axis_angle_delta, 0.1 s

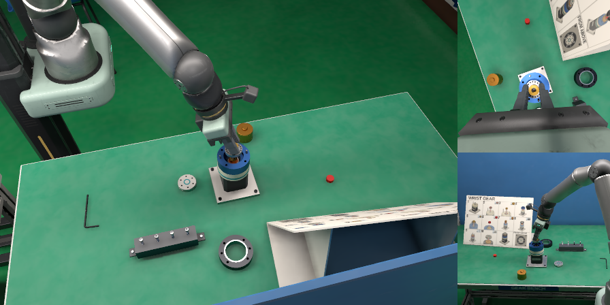R 415 -439 159, 32 -7 -94, -25 -97 -1, 21. Camera 291 -962 827, 13 60 -79, 97 -23 -2

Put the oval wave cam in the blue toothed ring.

position: 0.0 0.0 -0.3; gripper: 0.0
